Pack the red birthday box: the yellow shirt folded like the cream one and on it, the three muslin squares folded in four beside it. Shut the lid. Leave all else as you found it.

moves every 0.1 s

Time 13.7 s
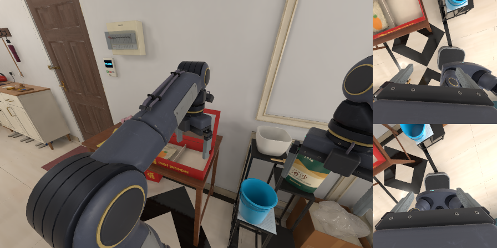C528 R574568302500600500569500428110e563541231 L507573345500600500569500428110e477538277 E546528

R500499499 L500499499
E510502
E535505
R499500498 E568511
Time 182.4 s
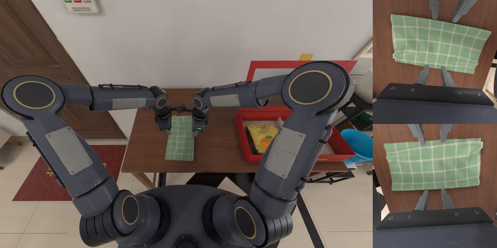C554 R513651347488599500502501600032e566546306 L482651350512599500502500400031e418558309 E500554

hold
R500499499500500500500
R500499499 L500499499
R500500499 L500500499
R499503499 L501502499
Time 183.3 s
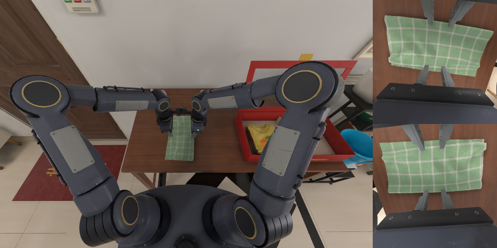C554 R511656348488599500500500600032e564548308 L484656349512599500500500400031e419559311 E500554

R496513498 L503514498
R497511498 L503511498501499500500
R498508498 L502507498
R499504498501500501500 L501503499
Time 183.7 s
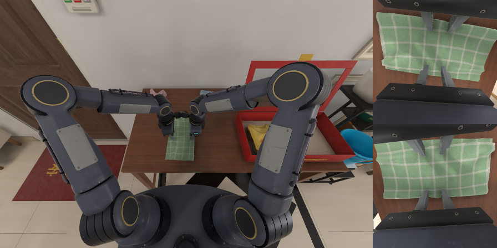C554 R510660347488599500499500600032e562550311 L485661348512599501501500400031e421561314 E500554

hold
hold
R500499500
L500500499
R500500499
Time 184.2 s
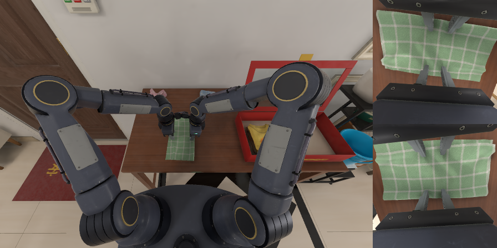C554 R510661347488599500499500600032e562550311 L485661348512599501501500400031e421561314 E500554

R500501499 L501502499
R500502499 L501502499
R500503500 L501502499
R500502499 L500502499
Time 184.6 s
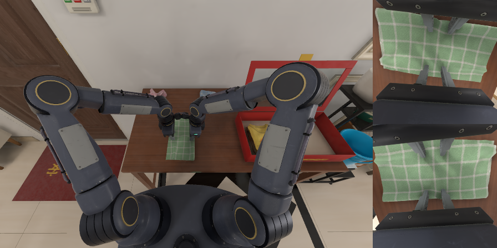C554 R509662347487599500499500600032e562550312 L485662348512599501501500400031e421562315 E500554

R500501499 L500502499
R500501499 L500503499
hold
hold
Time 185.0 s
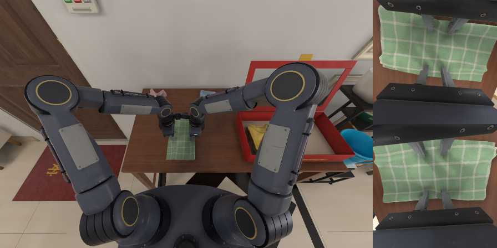C554 R509662347488599500499500600032e562550312 L485662348512599500501500400031e421562315 E500554

R500501499
hold
hold
R500501499500500500491 L500502499500500500491
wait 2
R500502499
R500502499500500500491
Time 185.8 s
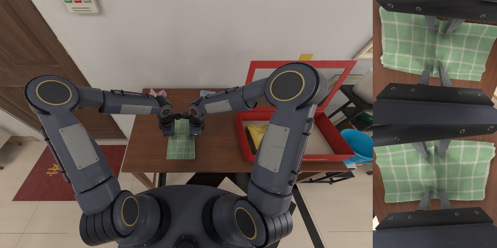C554 R509662347488599500499500600016e562550312 L485662348512599500501500400023e421562315 E500554

L500502500500500500491
R500501500500500500494
L500502499500500499494
R500502499500500500497
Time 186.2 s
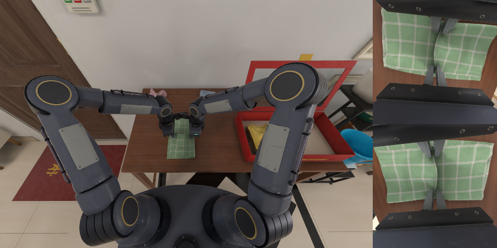C554 R509662347488599500499500600008e562551312 L485662348512599500501500400007e421562315 E500554

L500502499500500500497
R500502499500500500497
L500501499500500500497
L500502499
R500501498
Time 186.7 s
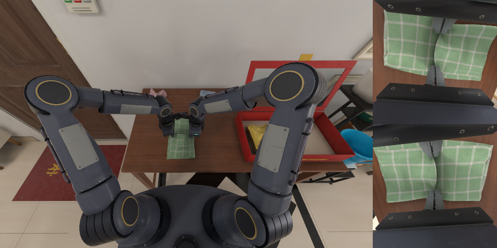C554 R509662347488599500499500600002e561551312 L485662348513599500501500400002e421562315 E500554

hold
R500502499
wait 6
R500501499
hold
R500502499
hold
hold
hold
hold
hold
L500502499500500500530
hold
hold
hold
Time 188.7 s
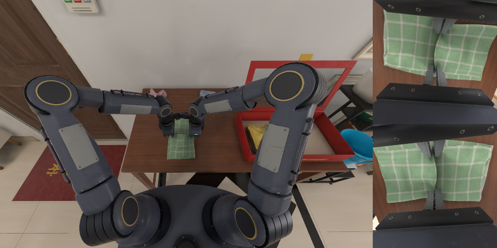C554 R509662348488599500499500600002e561551312 L485662349512599501501500400015e421562315 E500554

L500501499
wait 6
L500502498
hold
hold
L500501499
hold
hold
hold
hold
L500498499
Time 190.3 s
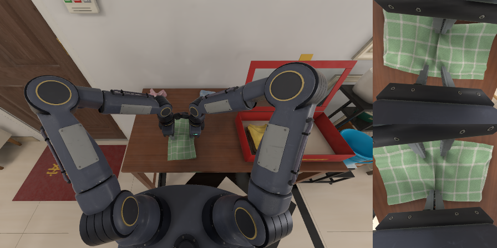C554 R509662347488599500499500600002e561550312 L485662348513599500501500400032e421562315 E500554

L499497499
L499495499
L498495498
L495496499
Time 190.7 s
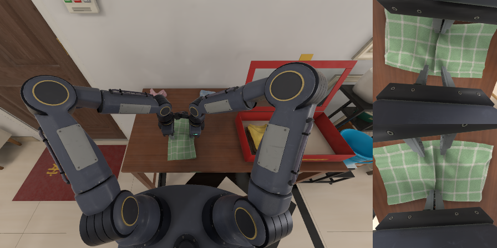C554 R509662347488599500499500600002e561550312 L485660348513599500501500400032e420561314 E500554

L492499499
L492501499
L494501499
L497502500
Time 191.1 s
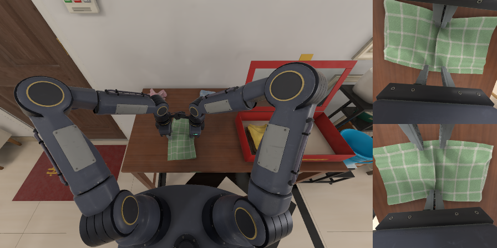C554 R509662347488599500499500600002e561550312 L482661348513599500501500400032e418561312 E500554

L499504500
hold
hold
hold
L500500499
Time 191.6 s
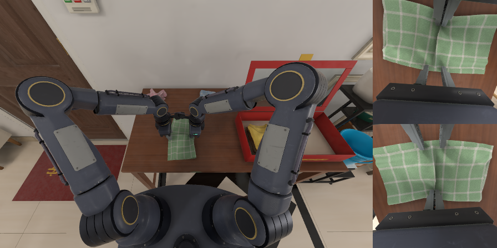C554 R509662347488599500499500600002e561550312 L481662348513599500501500400032e418561313 E500554

L500501499
L501502499
L501502499
L501503499
hold
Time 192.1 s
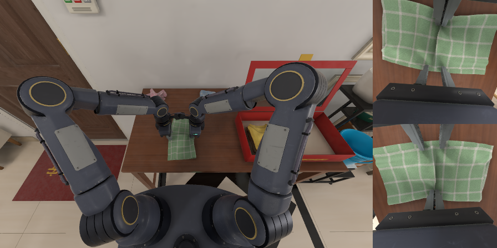C554 R509662348488599500499500600002e561551312 L481662348512599500501500400032e419561313 E500554

L500502499
L500502499500501500500
hold
L500502499500500500500
hold
hold
L500502499500500500491
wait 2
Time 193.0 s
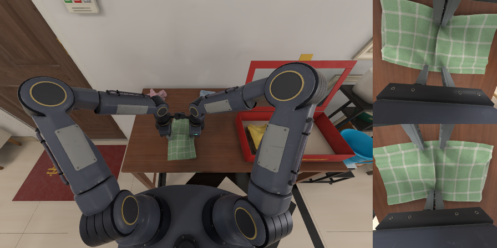C554 R509662348488599500499500600002e561551312 L481662348512599500500500400032e419562313 E500554

hold
hold
L500502499500500500491
hold
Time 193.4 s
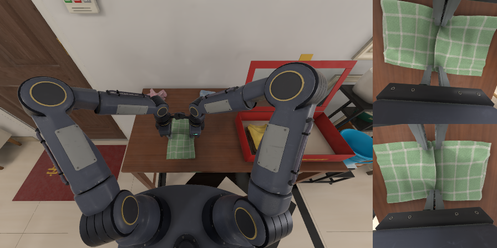C554 R509662348488599500499500600002e561551312 L481662348512599500500500400016e419562313 E500554

L500502499500500500494
hold
L500502500501500500497
hold
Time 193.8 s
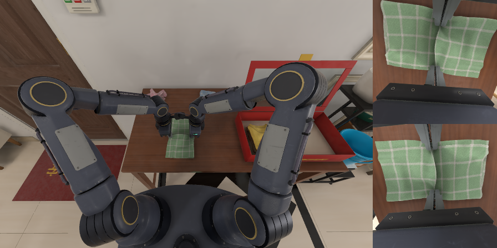C554 R509662348488599500499500600002e561551312 L482662348512599499500499400002e419561313 E500554

L500502499500500500497
hold
hold
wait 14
R500497499 L500498499
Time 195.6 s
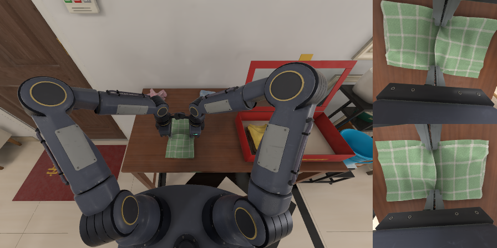C554 R509662348488599500499500600002e561551312 L482662348512599500500500400002e419562313 E500554

R500492499 L500493499
R500487499 L500488499
R500485498 L500485499
R501483499 L500483499
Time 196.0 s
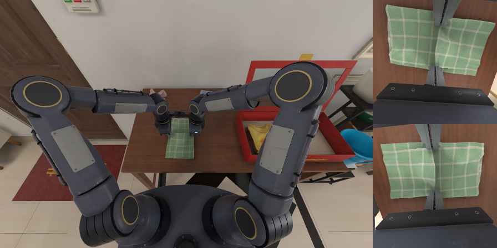C554 R509658347488599500499500600002e563549309 L481658348512599500500500400002e418559311 E500554

R501482500 L500482500
R500479499 L500479500
R500477499 L501476499
R500474499 L501474498501500500500
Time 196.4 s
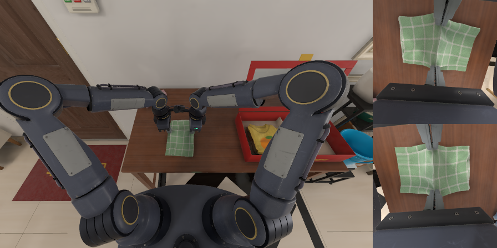C554 R509649347488599500499500600002e565546305 L481649348512599500500500400002e418556307 E500554

R500472499 L501472499
R501470499502500500500 L501470499502500500500
R502469499503500500500 L502468498503500500500
R503467498504500500500 L503467497503500501500
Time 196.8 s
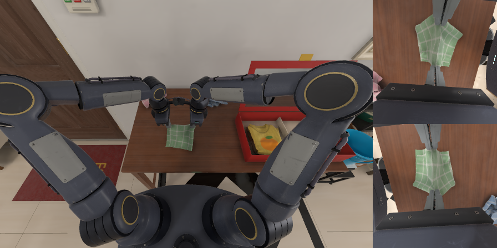C554 R510636347488599503499497600002e568541298 L482637348513599503500503400002e418550300 E500554

R504467498504500500500 L504467497503500501500
R505467497503500500500 L505467497504500500500e500491486
R506469497503500500500 L506469496504500500500
R506471497503500500500 L506472496503500500500
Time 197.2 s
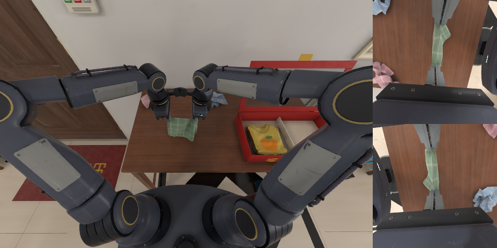C554 R511624347488599507499493600002e571538289 L483624347512599508500508400002e418546293 E500554

R507473497503500500500 L507473496503500500500
R507476497503500500500 L508475496
R508478496 L509478496502500500500
R509481496501500500500 L509482496
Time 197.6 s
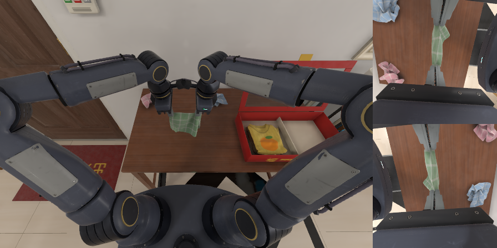C554 R515612345488599511500488599002e574536283 L487612345512599512500512401002e420543289 E500554

R510484496501500500500 L509484496501500500500
R510487496501500500500 L509486496501500500500
R509488497501500500500 L509487496501500500500
R508489497501500500500 L509489497501500500500
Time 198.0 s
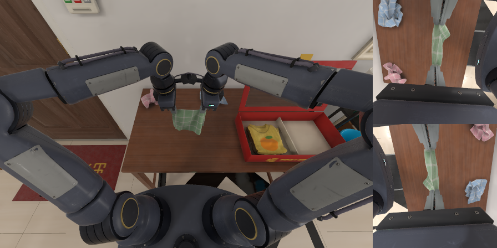C554 R519606344487598513499487599002e576535278 L491606344512598513500513401002e422542289 E500554

R507491496 L507491497501500500500
R505494497501500500500 L504495498
hold
L500499499
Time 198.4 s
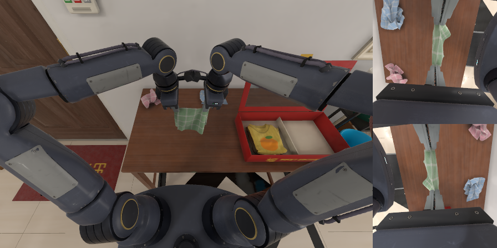C554 R521603343487598514499486599002e577534275 L493604344512598514500514401002e423541289 E500554

hold
hold
hold
hold
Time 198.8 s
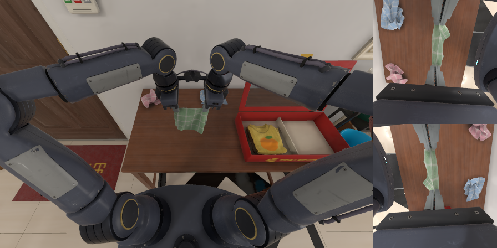C554 R521603343487598514499486599002e577534275 L493604344512598514500514401002e423541289 E500554

hold
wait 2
B500497500
B500491500
B499482500
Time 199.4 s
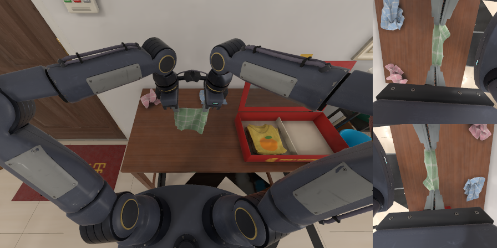C554 R521603343488598514499486599002e578534275 L493604344512598514500514401002e424541289 E500554

B499472500
B499463501
B499455501
B498448500
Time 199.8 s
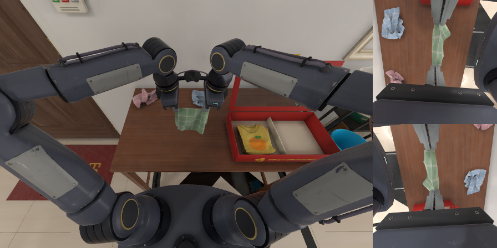C554 R521603343487598514499486599002e580534275 L493604344512598514500514401002e426541289 E500554

B498442500
B498437501
B498434501
B498430501
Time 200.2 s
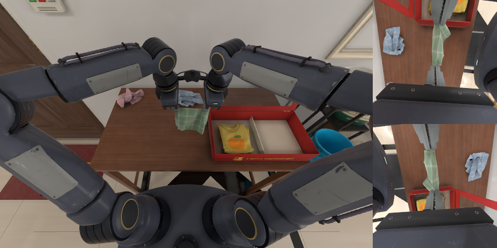C554 R521603343487598514499486599002e577534275 L493604344512598514500514401002e424541289 E500554

B498430501
B498429501
B498431500
B498435500
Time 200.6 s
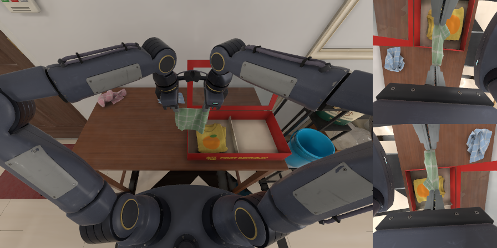C554 R521603343487598514499486599002e577534275 L493604344512598514500514401002e423541289 E500554

B498439501
B498444501
B498450500
B499457500
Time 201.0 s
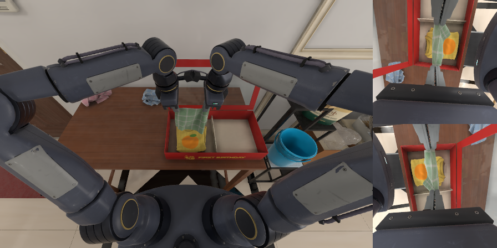C554 R521603343487598514499486599002e577534275 L493604344512598514500514401002e423541289 E500554

B499467500
B499475500
R498499499 B499485500
B500494501
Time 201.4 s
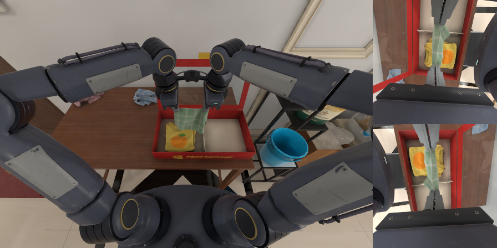C554 R520603343487598514499486599002e577534275 L493604344512598514500514401002e423541289 E500554

hold
hold
hold
hold
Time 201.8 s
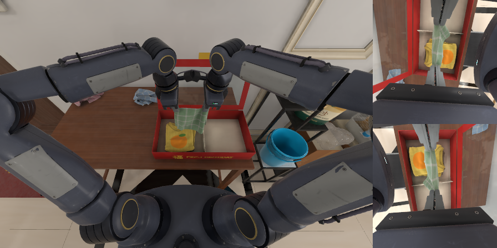C554 R521603344487598514499486599002e577534275 L493604344512598514500514401002e423541289 E500554

hold
hold
hold
hold
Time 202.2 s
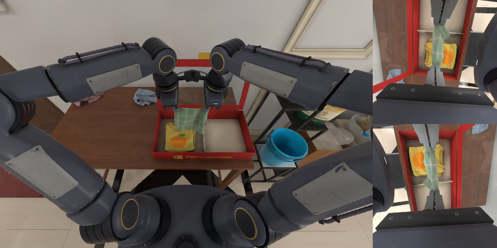C554 R521603344487598514499486599002e577534275 L493604344512598514500514401002e423541289 E500554

hold
hold
hold
hold
R506499502 L506500502
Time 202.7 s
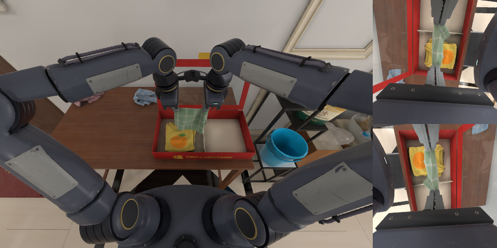C554 R521603344487598514499486599002e577534275 L493604344512598514500514401002e423541289 E500554

R512499504 L513500504
R516500505 L516499505
R516500505 L516499505
R516499506 L516500506
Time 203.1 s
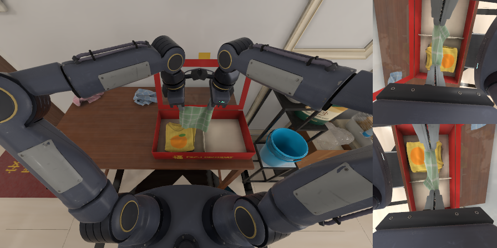C554 R526604346487598514499486599002e578535274 L498604346512598513500513401002e427543295 E500554

R517500506 L517500506
R519500507 L518500507
R519500507 L519500507
R520500508 L520501508
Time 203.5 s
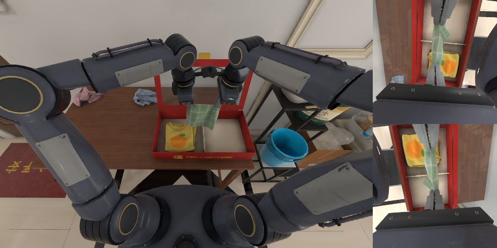C554 R534604349487598514499486599002e579535273 L507604349512598513500513401002e432545301 E500554

R521501509 L521501509
R522501509500501500500 L522501510
R522501510 L523501510
R522502510 L522501510501501500500
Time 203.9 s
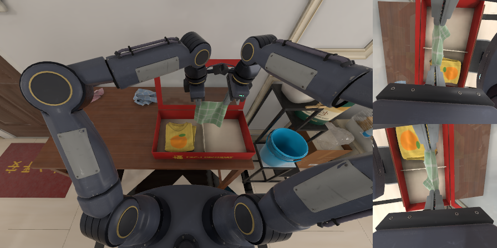C554 R544604354487598514500486599002e580535274 L516605354512598513500513401002e441548308 E500554

R522503511 L521502511
R522503512 L522503512
R522505513 L523505514
R523508515 L523508515
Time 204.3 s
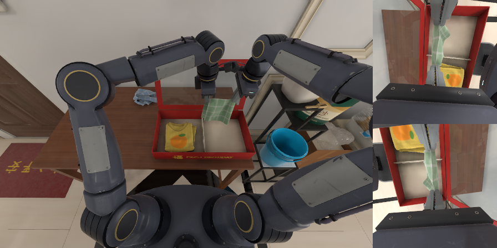C554 R552606359487598514500486599002e582536277 L525606359512598514499514401002e450552314 E500554

R523512515 L523512515
R522516515 L522516515
R519519515 L519519515e520519515
R513519512 L513519512
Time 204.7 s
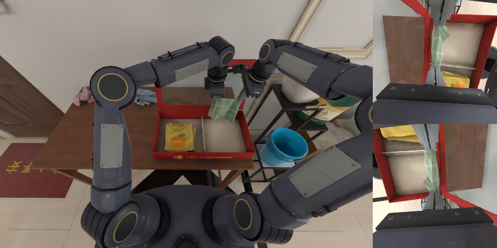C554 R563613366487598513500487599002e583539282 L535613366511598514499514401002e460559320 E500554

R508521510 L508521510
R503522507 L503522507
R500524506 L500525506
R499526504 L498526504500500499500
